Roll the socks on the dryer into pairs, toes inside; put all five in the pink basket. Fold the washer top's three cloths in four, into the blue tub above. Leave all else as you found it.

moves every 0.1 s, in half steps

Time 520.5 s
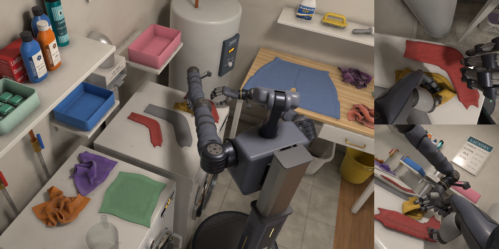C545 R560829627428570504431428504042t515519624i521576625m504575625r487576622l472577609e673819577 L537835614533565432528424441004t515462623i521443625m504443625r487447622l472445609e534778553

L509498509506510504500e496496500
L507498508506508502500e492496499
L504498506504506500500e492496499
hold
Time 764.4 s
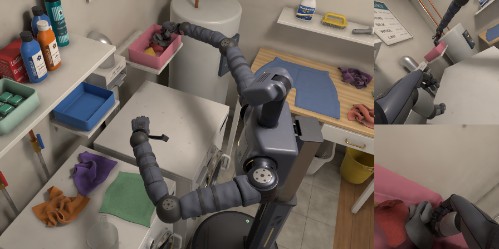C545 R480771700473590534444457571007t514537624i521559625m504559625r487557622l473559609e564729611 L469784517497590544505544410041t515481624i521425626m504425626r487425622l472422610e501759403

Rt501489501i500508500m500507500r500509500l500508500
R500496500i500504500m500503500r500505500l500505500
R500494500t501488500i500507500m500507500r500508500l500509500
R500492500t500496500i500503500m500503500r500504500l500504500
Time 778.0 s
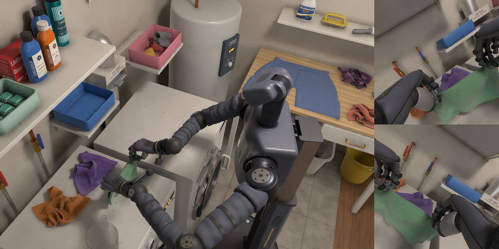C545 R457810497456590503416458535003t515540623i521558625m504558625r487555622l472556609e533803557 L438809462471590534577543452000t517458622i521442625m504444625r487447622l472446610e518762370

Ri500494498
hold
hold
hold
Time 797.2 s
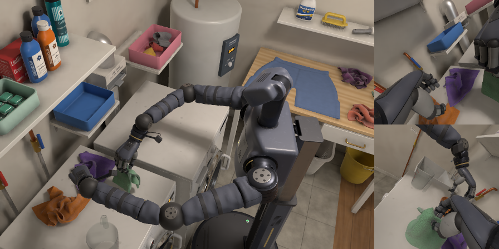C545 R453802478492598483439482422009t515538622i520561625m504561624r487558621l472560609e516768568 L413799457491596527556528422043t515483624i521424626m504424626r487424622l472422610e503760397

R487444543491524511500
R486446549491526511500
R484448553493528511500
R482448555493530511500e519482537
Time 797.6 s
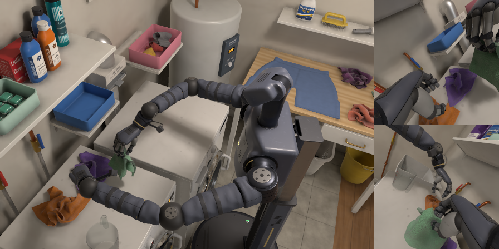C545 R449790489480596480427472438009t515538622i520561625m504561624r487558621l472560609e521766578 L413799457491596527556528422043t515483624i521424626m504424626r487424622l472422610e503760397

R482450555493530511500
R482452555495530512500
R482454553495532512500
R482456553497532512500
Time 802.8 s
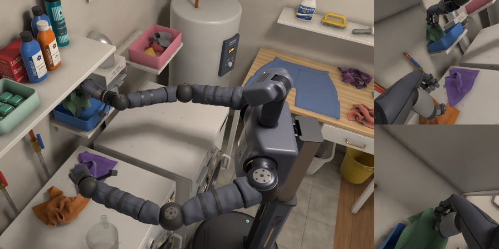C545 R389758547421553531451415519007t514539622i521560625m504561625r488557622l472558609e512763562 L413799457491596527556528422043t515483624i521424626m504424626r487424622l472422610e503760397

hold
hold
hold
hold
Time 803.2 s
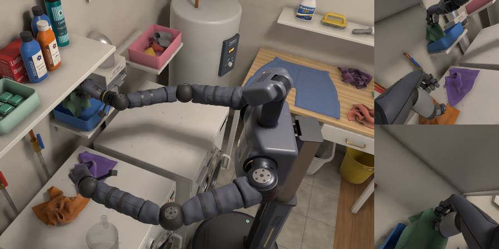C545 R389758547421553531451415519007t514539622i521560625m504561625r488557622l472558609e512763562 L413799457491596527556528422043t515483624i521424626m504424626r487424622l472422610e503760397

hold
hold
hold
hold
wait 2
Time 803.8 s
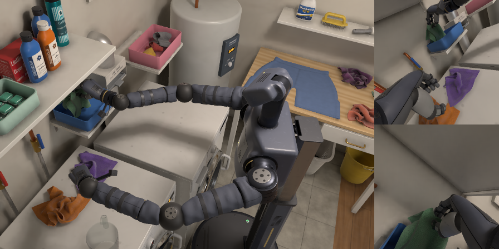C545 R389758547421553531451415519007t514539622i521560625m504561625r488557622l472558609e512763562 L413799457491596527556528422043t515483624i521424626m504424626r487424622l472422610e503760397

R488500507
R475502516498500498500
R465502521498498498500
R462502523500498498500
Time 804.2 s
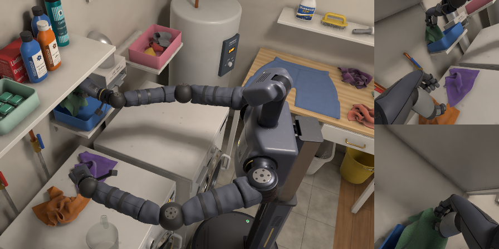C545 R384758550421554530450416519007t514539622i521560625m504561625r488557622l472558609e510760558 L413799457491596527556528422043t515483624i521424626m504424626r487424622l472422610e503760397

R467502520500498498500
R477504514498498498500
R490512507498500498500
R502520502500500498500
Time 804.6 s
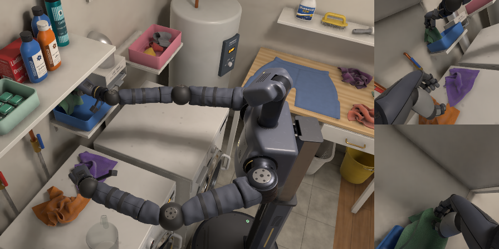C545 R378760553422556529448417520007t514538622i521560625m504561625r488557622l472558609e508757551 L413799457491596527556528422043t515483624i521424626m504424626r487424622l472422610e503760397

R510528497500500498500
R514530497500500498500
R521530492498500494500
R529526488495502488500
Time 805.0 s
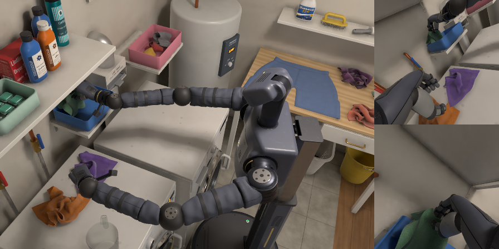C545 R381767552424558528445419520007t514538622i521560625m504561625r488557622l472558609e510762555 L413799457491596527556528422043t515483624i521424626m504424626r487424622l472422610e503760397

R537522483495500484500e515514539
R541518483493500484500e515506541
R539518485493500480500
R535518485492500479500i500495499
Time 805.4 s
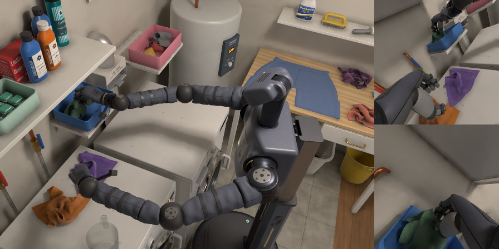C545 R390772549432569525436427524007t514538623i520560625m504560625r488557622l472558609e513764563 L413799457491596527556528422043t515483624i521424626m504424626r487424622l472422610e503760397

R531516488492500479500
R527514488492500479500
R523510490493500482500t501508498r500498500
R517506491495500486500m500498499
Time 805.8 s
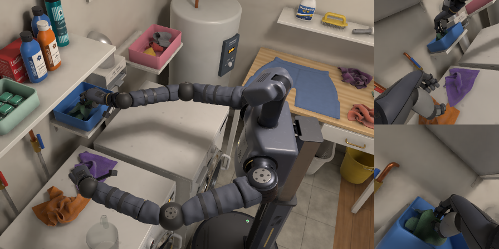C545 R397775546443579521426439528007t515537623i521559625m504560625r488557622l472558609e514764566 L413799457491596527556528422043t515483624i521424626m504424626r487424622l472422610e503760397

R508504495497500492500
R502500498m500497499l500499500
Ri500495498
hold
R500500502500500498500
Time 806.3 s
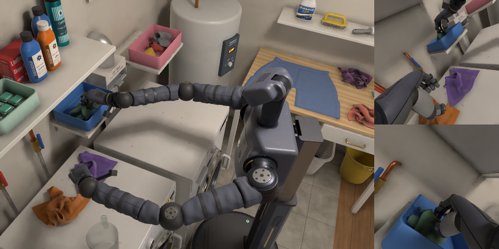C545 R398776545446582520424442528007t515537623i521559625m504559625r488556622l472557609e514764566 L413799457491596527556528422043t515483624i521424626m504424626r487424622l472422610e503760397

R498504502497500492500
R498508502495500486500
R496514502493500480500
R494518504490500477500
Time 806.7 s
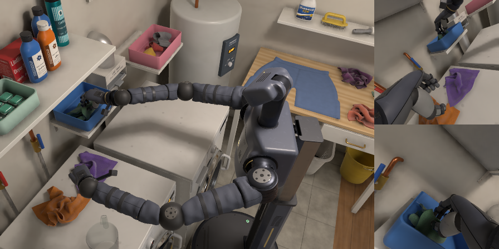C545 R398778546454587517418451530007t515537623i521559625m504559624r488556622l472557609e513762564 L413799457491596527556528422043t515483624i521424626m504424626r487424622l472422610e503760397

R494518504490500477500
R494516504492500479500t501509497
R490516505493500480500
R486516507495500482500
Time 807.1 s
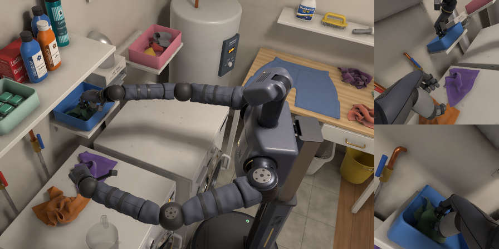C545 R397782546470595511411468533007t515537624i521558624m504559624r488556622l472557609e509757557 L413799457491596527556528422043t515483624i521424626m504424626r487424622l472422610e503760397

R486514505495500486500
R488508505495500490500
R492504505
Ri500496499
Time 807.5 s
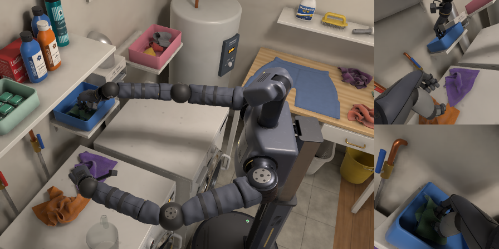C545 R394785547477597508409476534007t515537624i521558624m504559624r488555622l472557609e507752549 L413799457491596527556528422043t515483624i521424626m504424626r487424622l472422610e503760397

R498500500t501506498i500498499m500499500r500501500l500502500
Rt500498500i500503501m500503501r500506500l500507500
R498498500t500492501i500507501m500507501r500508499l499510500
R500496500m500505501r500508500l500507500
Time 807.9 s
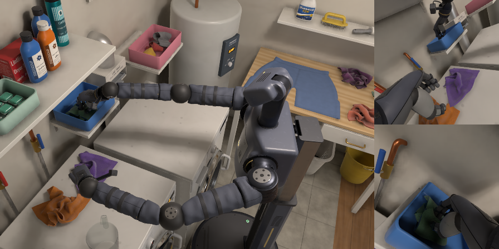C545 R394785547477597509409476534013t515534624i521561625m504562625r488560622l472563609e507752548 L413799457491596527556528422043t515483624i521424626m504424626r487424622l472422610e503760397

R500496500t500489500i500510500m500509500r500510500l501509500
R500494502t500496500i500503500m500503500r500504500l501504500
R502486500502500502500t500494500i500505500m500506500r500506500l501506500
R504474500502500506500
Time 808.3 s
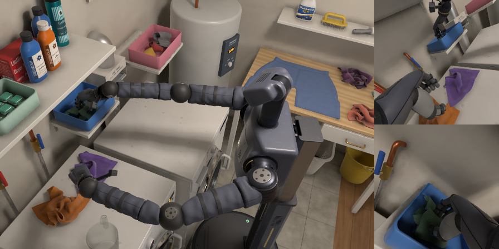C545 R394783547477597509409475533028t515525624i521569625m504568625r488568622l472571609e507751548 L413799457491596527556528422043t515483624i521424626m504424626r487424622l472422610e503760397

R506462500503500510500t500496500i500504500m500504500r500505500l500505500
R508452497505500512500t500497500i500503500m500503500
R510448497505500514500t500497500i500503500m500503500r500503500l500503500
R510446495505500514500t500497500i500503500r500503500l500503500e510494533
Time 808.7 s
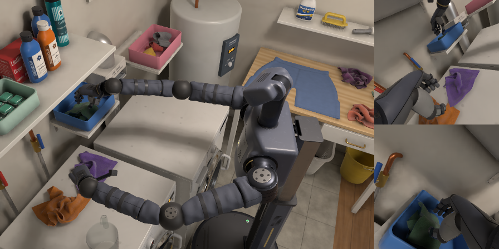C545 R395773547468594512412466533037t515521624i521573625m504573625r488573622l472575609e508752556 L413799457491596527556528422043t515483624i521424626m504424626r487424622l472422610e503760397

R516450493505500514500i500502500r500502500e511494535 Le500494498
R521454490505500516500t500498500m500501500
R523462490505500514500r500501500
R520470493505500510500
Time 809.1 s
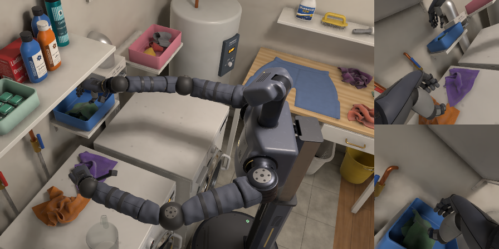C545 R399762545458589516416455531041t515519624i521575625m504575625r488575622l472578610e511752563 L413799457491596527556528422043t515483624i521424626m504424626r487424622l472422610e503759397

R512482495
R504496498
hold
hold
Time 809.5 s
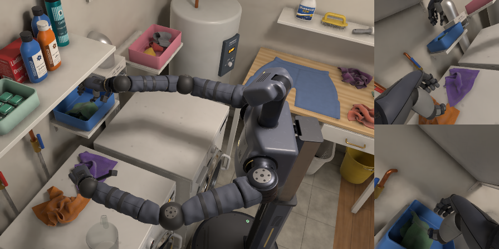C545 R400760545456588517417453531042t515518624i521575625m504575625r488576622l472578610e511752565 L413799457491596527556528422043t515483624i521424626m504424626r487424622l472422610e503759397

R492508507498500496500t500503500i500497500m500497500r500497500l500497500
R485516511497500492500t501505500i500498500m500499500r500493500l500494500
R479524514495500490500t500503500i500497500m500497500r500497500l500498500
R473530518495500488500t500505500i500495500m500495500r500495500l500496500
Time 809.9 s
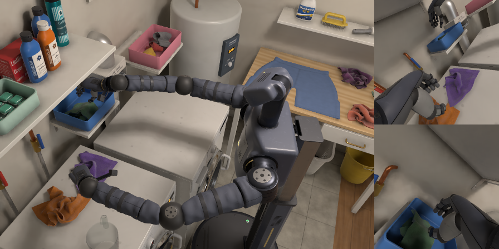C545 R398764547461591515415458532036t515522624i521573625m504573625r488571622l472573610e510751561 L413799457491596527556528422043t515483624i521424626m504424626r487424622l472422610e503759397

R473536520495500484500t500504500r500495500l500496500
R475536518495500484500t500504500i500495500m500495500
R481534513495500486500t500504500i500495500m500495500r500495500l500495500
R487532509495500488500t500504500i500495500m500495500r500496500l500495500
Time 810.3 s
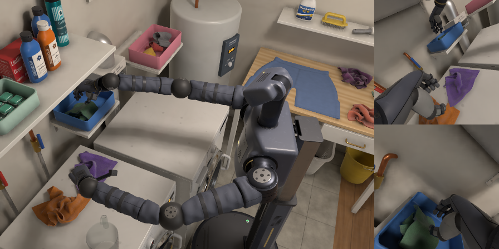C545 R392772551472595511411470533025t515526624i521566625m504567625r488566622l472569610e507747550 L413799457491596527556528422043t515483624i521424626m504424626r487424622l472422610e503759397

R496532506495500490500t500504500i500496500m500496500
R504530502497500492500t500502500i500499500m500499500
R506530502497500492500t500506498i500497499m500498499r500495500l500495500
R508530499497500492500t500501500i500499500m500499500r500497500l500496500
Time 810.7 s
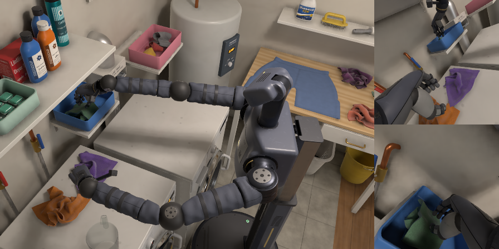C545 R393779551479597508409477533017t515530624i521563625m504563625r488562622l472564610e506744542 L413799457491596527556528422043t515483624i521424626m504424626r487424622l472422610e503759397

R510526497498502494500t500505499i500497500m500498500r500495500l500495500
R512524497498502494500t501507498i500496499m500498499
R510520497t500499501i500501500m499500500r500504500l500504500
R508514499500500496500m500501500r500505500
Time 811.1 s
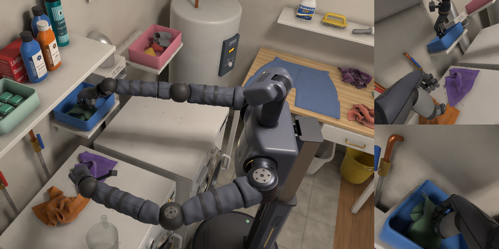C545 R395784550482598507408481534009t516536623i521559625m504561625r488558622l472560610e506748545 L413799457491596527556528422043t515483624i521424626m504424626r487424622l472422610e503759397

R504508500t499494502
Rt499495501
hold
R500502500
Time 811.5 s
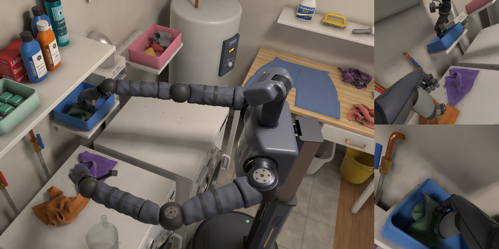C545 R395785550484598507408482534016t515531624i521562625m504562625r488563622l472565610e506748544 L413799457491596527556528422043t515483624i521424626m504424626r487424622l472422610e503759397

hold
hold
R502490500500500504500t500496500i500502500m500502500r500501500l501501500
R502476498500500506500t500495500i500503500m500503500r500503500l501503500
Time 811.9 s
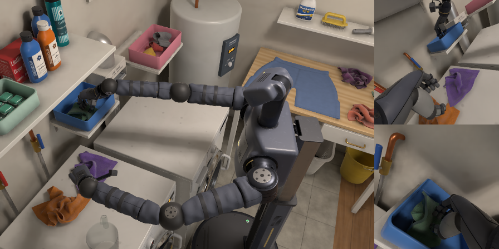C545 R396784550483598507408481534018t515530625i521562625m504563625r488563622l472565610e506749547 L413799457491596527556528422043t515483624i521424626m504424626r487424622l472422610e503759397

R502464500503500508500t500495500
R502454500505500510500i500503500m500503500r500503500l500503500
R504452498505500512500t501500500
R506450496505500514500t500499500i500504500m500504500r500504500l500504500e507494536
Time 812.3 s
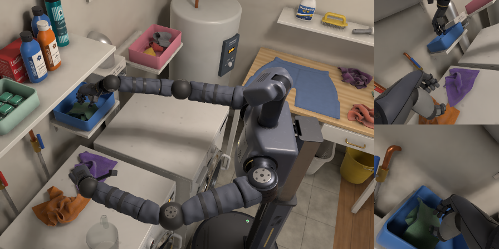C545 R396775550476596510410474534026t515525625i521566625m504566625r488566622l473568610e508750553 L413799457491596527556528422043t515483624i521424626m504424626r487424622l472422610e503759397

R513450491505500516500t500499500r500503500e511502543
R521448488507500520500t500497500i500504500m500504500r500504500l500504500e516510549
R525456486507498520500r500503500
R523466484505498516500
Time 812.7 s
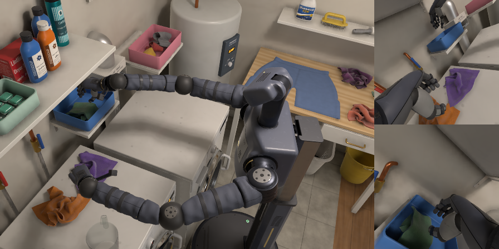C545 R399764548462591514414460532032t515523625i521570625m504571625r488571622l473573610e511751563 L413798457491596527556528422043t515483624i521424626m504424626r487424622l472422610e503759397

R513482489503500508500
R504492496
R500500500500500500500
hold
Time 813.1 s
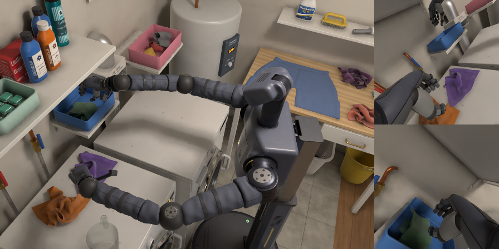C545 R401761546459590516416456531033t515523625i521571625m504571625r487572622l473573610e512752565 L413799457491596527556528422043t515483624i521424626m504424626r487424622l472422610e503759397

L502496500m500501500
L510476501
L516454501500502502500t500499500i500501500
L524438500502504502500
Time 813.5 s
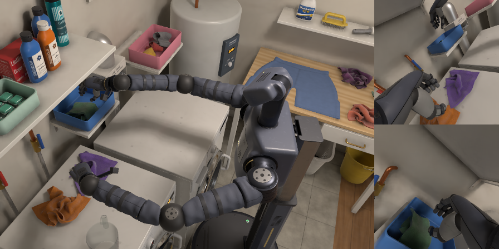C545 R401762547459590516416456531033t515523625i521571625m504571625r487572622l473573610e512752565 L415794458490596527555528422043t515482624i521424626m504424626r487424622l472422610e503757394

L532434502502506502500
L542440501500506504500
L552446502502508506500e522478448
L564450501502510506500
